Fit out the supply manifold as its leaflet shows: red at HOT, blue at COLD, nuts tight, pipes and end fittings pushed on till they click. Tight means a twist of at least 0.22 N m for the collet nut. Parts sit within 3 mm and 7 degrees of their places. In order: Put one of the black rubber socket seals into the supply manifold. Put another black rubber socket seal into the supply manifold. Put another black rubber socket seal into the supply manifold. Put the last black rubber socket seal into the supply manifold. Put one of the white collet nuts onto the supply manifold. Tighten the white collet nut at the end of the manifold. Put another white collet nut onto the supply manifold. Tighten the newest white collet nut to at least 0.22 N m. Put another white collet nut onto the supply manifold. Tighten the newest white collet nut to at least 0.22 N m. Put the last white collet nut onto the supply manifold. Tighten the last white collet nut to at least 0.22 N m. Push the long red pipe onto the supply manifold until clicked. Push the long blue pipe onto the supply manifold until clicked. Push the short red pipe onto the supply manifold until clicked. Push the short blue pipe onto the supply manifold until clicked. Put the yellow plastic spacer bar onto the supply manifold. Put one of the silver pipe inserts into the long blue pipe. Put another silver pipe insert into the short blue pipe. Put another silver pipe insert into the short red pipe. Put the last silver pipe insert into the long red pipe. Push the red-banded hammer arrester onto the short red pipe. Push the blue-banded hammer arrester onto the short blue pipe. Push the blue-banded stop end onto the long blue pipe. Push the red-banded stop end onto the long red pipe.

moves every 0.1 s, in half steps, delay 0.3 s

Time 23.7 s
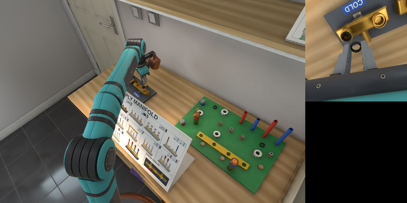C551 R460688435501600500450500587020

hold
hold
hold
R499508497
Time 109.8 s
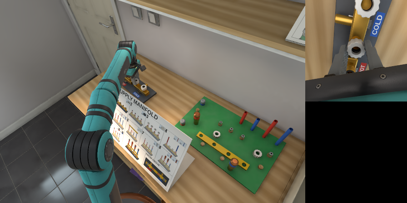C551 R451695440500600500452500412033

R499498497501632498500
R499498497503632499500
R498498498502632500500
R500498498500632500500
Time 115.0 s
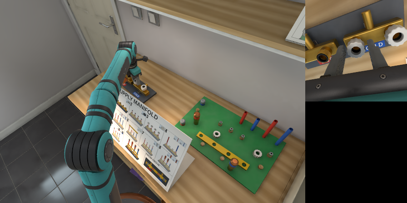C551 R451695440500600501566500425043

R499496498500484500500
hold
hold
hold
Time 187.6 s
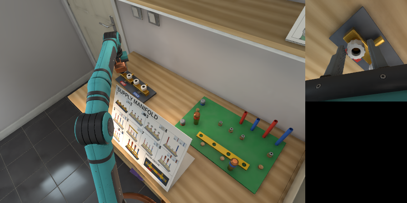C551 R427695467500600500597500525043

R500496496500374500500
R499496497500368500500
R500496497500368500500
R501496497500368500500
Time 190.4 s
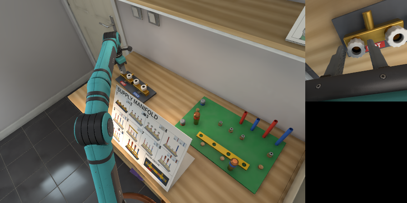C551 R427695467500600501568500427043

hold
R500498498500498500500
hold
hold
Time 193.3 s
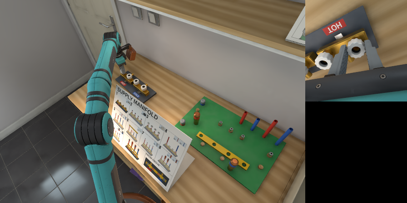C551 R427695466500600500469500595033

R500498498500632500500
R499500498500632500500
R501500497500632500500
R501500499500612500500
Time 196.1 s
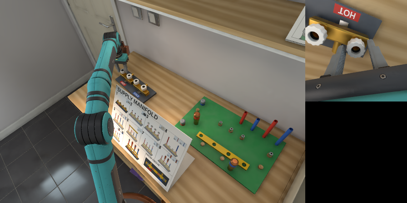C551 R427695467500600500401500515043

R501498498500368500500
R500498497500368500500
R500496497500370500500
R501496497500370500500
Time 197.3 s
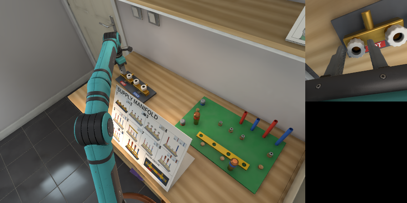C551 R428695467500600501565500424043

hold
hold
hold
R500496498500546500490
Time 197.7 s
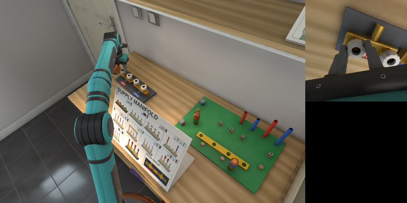C551 R427696467500600500597500477033

R500496498500594500500
R501496498500630500500
R501496497500636500500
R500496497500634500500
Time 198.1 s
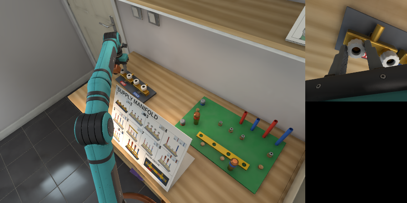C551 R427696467500600500596500472033

R500496497500630500500
R499496497500630500500
R499496498500630500500
R498496498500630500500
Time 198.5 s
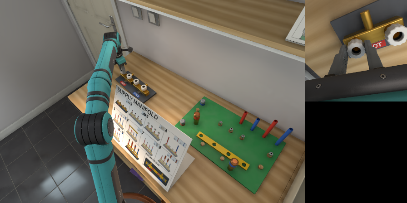C551 R428696467500600500536500407033

R500496498500628500500
R499496498500630500500
R501496497500632500500
R500496497500632500500
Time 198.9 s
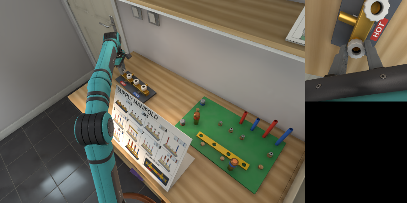C551 R428696466500600500468500405033

R500496497500632500500
R499498497500632500500
R499498498501632498500
R498498498500610500500
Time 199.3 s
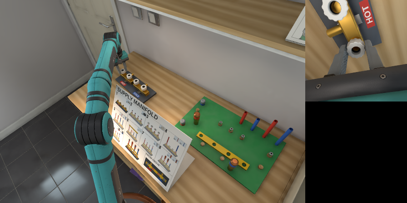C551 R427696467500600500410500456034

R500498498502570500500
hold
hold
hold
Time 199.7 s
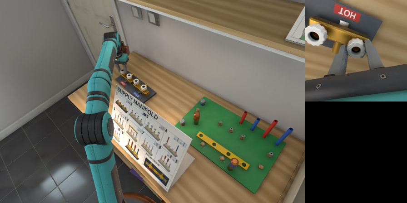C551 R427696467500600500405500532034

R498496496500502500511
hold
hold
hold
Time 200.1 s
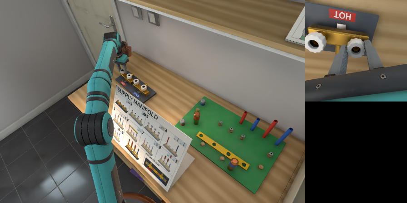C551 R427696467500600501410500543033

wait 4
R501496497
hold
hold
R501474497
R500452496
R507440492
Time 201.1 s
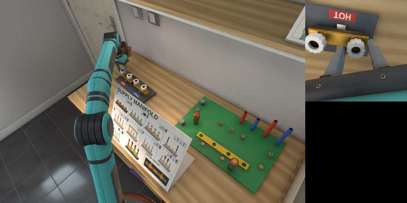C551 R427696466500600500410500544044

R517448485500500500483
R545462469
R571470450500498500500
R595476434500494500500
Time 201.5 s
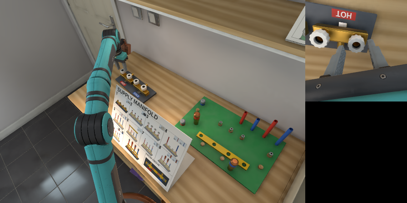C551 R428690466500600500410500543044

R604478426500490500500
R608482425500488500500
R611484424499486498500
R611484423499484498500
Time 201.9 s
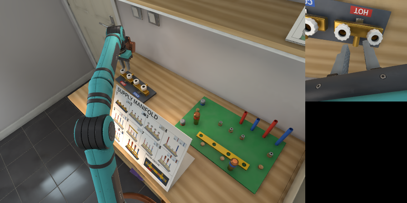C551 R439684459500600500409500542027

R611484421499482498500
R612486422500482500500
R611484422500482500500
R611486424500480500500
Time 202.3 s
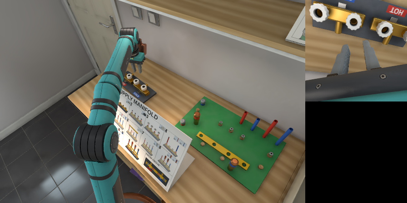C551 R458682446500600500406500535027

R610484424499480498500
R611486424500480498500
R612484422500482498500
R612486423500482500500
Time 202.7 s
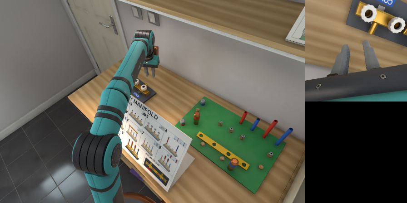C551 R478680433499600500403499524027

R612484423500482500500
R610486424500482498500
R612486424500482498500
R612484423500482498500
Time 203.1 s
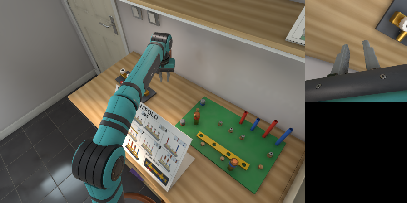C551 R500677418499600500401499510027

R611486422500480500500
R610486423500480498500
R610486423500482498500
R611486422500482498500
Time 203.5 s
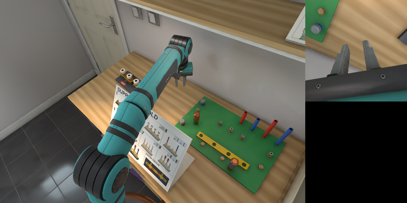C551 R520675405500600500400500499027

R611486423498482500500
R611486424498480500500
R612486423498482500500
R611486424500482498500
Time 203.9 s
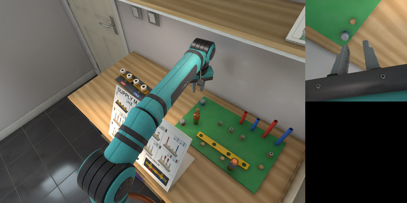C551 R537674393500600501401500489027

R610486423500482498500
R608484423500484498500
R609486423498486499500
R612486424498490499500
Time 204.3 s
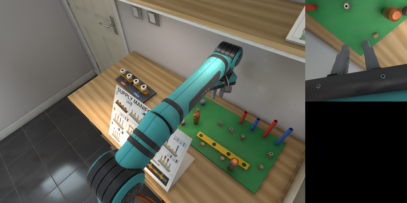C551 R557672380499600500403499477027

R611488426498492499500
R609488425
R608490425
R604492429
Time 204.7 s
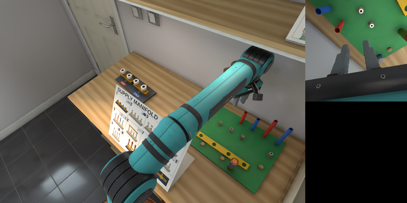C551 R577669367499600500405499468027

R593496435
R571500451
R546504467
R521504484
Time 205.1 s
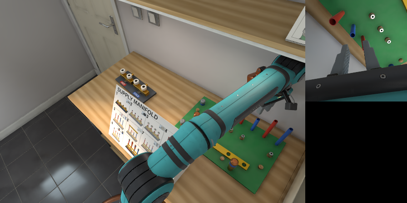C551 R597668354499600500406499467027

R506502494
hold
hold
hold
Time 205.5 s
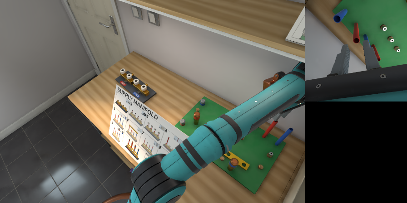C551 R607669346499600500406499467027

hold
hold
R496498501
R493498502
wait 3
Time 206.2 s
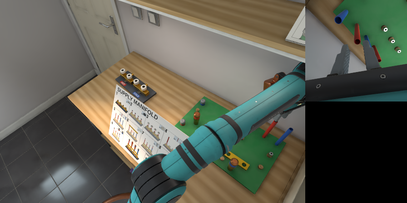C551 R607669347500600500406500467027

hold
R499518497
R497540497
R497556497
R496554499
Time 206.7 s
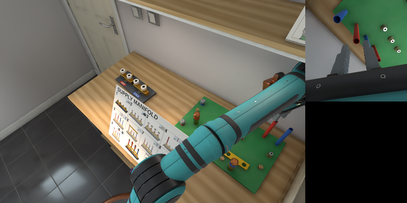C551 R607669347500600500406500467027

R496538499
R498520499
R498506499
hold
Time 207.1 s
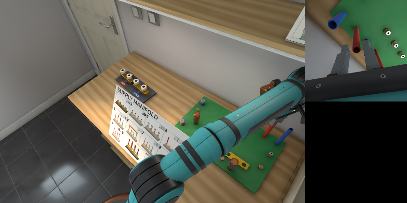C551 R607679346500600500406500467027

R497498501501500498493
hold
hold
hold
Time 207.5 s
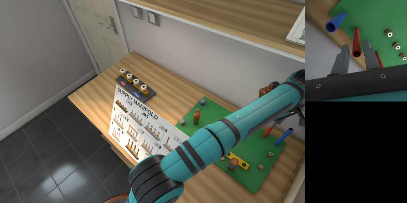C551 R607681346500600500406500467026

R498498499500500500488
hold
hold
hold
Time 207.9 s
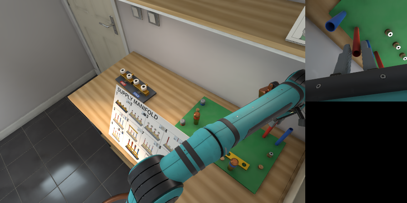C551 R607681346500600500406500467014

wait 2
R498472499
R496446499
R496422501
R487416500
R465428509
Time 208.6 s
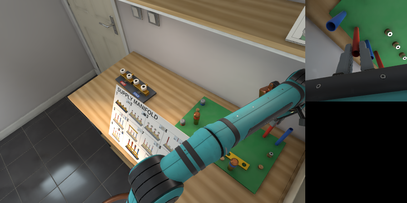C551 R607679346500600500406500467014

R433444516
R402462525
R383474531500498500500
R375486534
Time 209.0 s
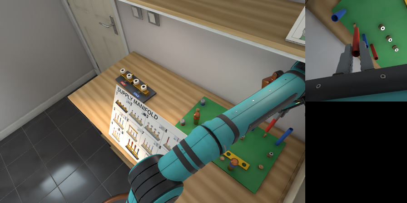C551 R604666347500600500406500467014

R374492538
R376494542
R379494547
R382494555
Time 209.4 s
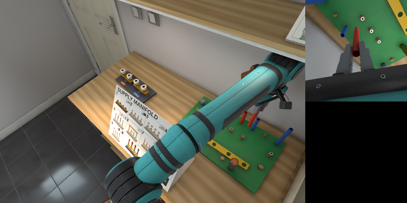C551 R584662353501600500406501466014

R385494560501498503500
R387494565
R390494568
R392494573
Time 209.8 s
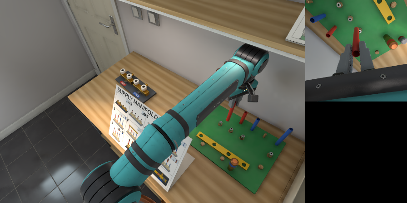C551 R563661362501600500406500466014

R395494576
R396494579502498501500
R398494579
R398494579
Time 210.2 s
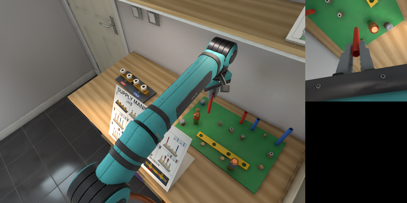C551 R543660374500600500406500465014

R397494579
R397494579
R397494579500498500500
R399494579
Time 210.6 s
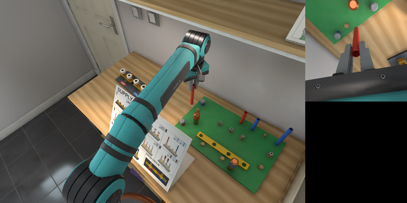C551 R525660388500600500407500464014

R399494579
R399494579
R398494578
R398494578
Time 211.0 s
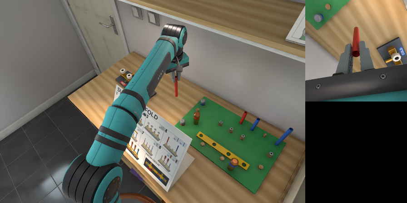C551 R505659405501600499407501464014

R398494578501498503500
R399494577
R399494576
R398494578502500501500
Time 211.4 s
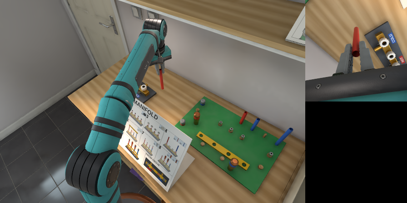C551 R487658419501600499407500463014

R398494578
R400494578
R400494577
R401494577
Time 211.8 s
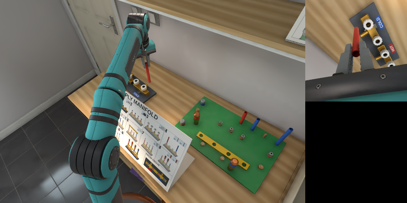C551 R471658432500600500407500463014

R398494578
R398494578
R399496576
R402496573
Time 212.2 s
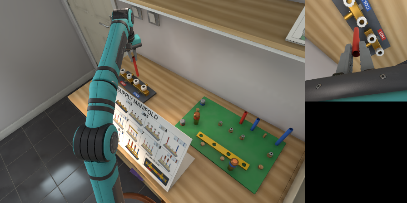C551 R451657448500600500407500463014

R409498567
R430500552
R454502535
R477500515
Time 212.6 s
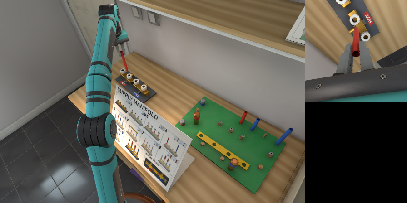C551 R435657460500600500407500463014

hold
R498498499
hold
hold
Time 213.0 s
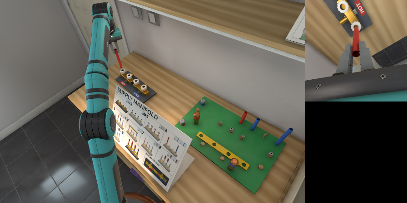C551 R427658466500600500407500463014

hold
R500496496
R500502496
R502512494
R502518494
R502520494
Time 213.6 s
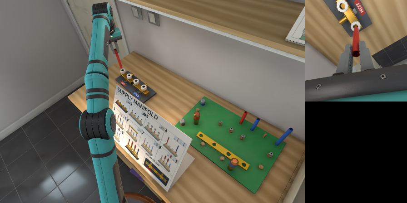C551 R427658467500600500407500463014

R501512496
R501506498
hold
hold
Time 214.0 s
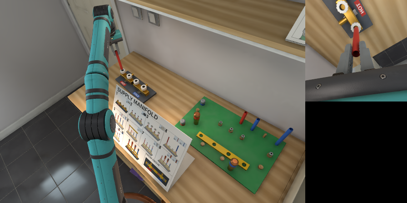C551 R427661466500600500407500463014

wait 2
R500496494
R502496494
hold
R501496496
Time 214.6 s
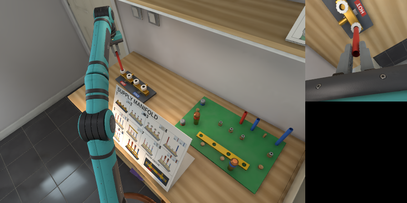C551 R427662466500600500407500463014

hold
hold
hold
R499498497
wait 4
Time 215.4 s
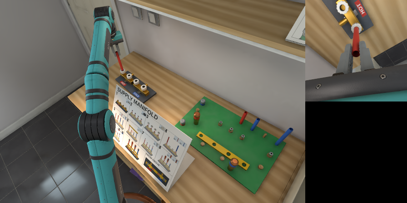C551 R428662466500600500407500463014

R500498500
R500504500
R501510498
R500520496
R500526496
R499530497
R499530497
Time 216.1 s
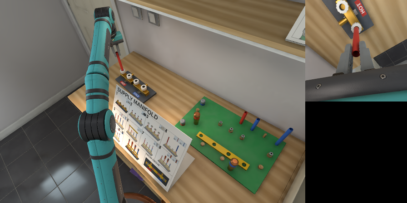C551 R428663466500600500407500463014

R499524497
R501518498
R501510498
R501512498
